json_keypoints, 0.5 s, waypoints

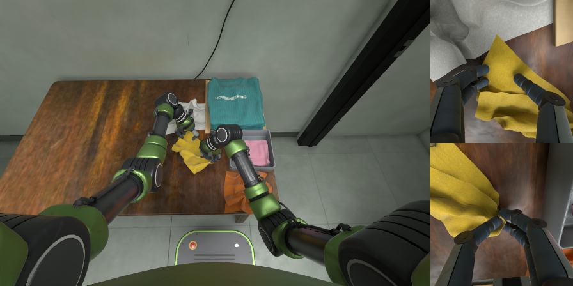R 485 16 46, 6 -2 -100, 0 -100 2, 0, tips 0 -7 146, 12 6 147, -12 5 148. L 620 135 17, 1 1 -100, -37 -93 -1, 39, tips 0 29 146, 12 -28 146, -12 -28 146. Base. Head 0 60. Camera 100 0 859, 50 0 -87, 0 -100 0
{"right": {"points": [478.2, 18.5, 166.3, 485.4, 26.1, 46.3, 485.3, 6.1, 46.7], "thumb": [0.0, -7.3, 146.0], "index": [11.5, 5.6, 146.8], "middle": [-11.5, 4.6, 147.8]}, "left": {"points": [618.4, 133.6, 137.2, 608.7, 107.1, 16.9, 630.5, 162.2, 17.6], "thumb": [0.0, 28.6, 145.6], "index": [11.5, -27.5, 146.5], "middle": [-11.5, -28.0, 146.4]}, "base": [0.0, 0.0, 0.000], "head": [-0.001, 1.049]}

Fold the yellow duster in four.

{"right": {"points": [470.7, 13.7, 166.7, 477.6, 21.4, 46.7, 477.9, 1.4, 47.1], "thumb": [0.0, -0.3, 143.0], "index": [11.5, 0.0, 144.4], "middle": [-11.5, -1.9, 144.5]}, "left": {"points": [617.7, 133.2, 135.4, 607.5, 106.0, 14.9, 630.3, 163.9, 16.0], "thumb": [0.0, 31.6, 145.6], "index": [11.5, -27.3, 146.5], "middle": [-11.5, -27.8, 146.7]}, "base": [0.0, -0.2, 0.000], "head": [0.002, 1.049]}
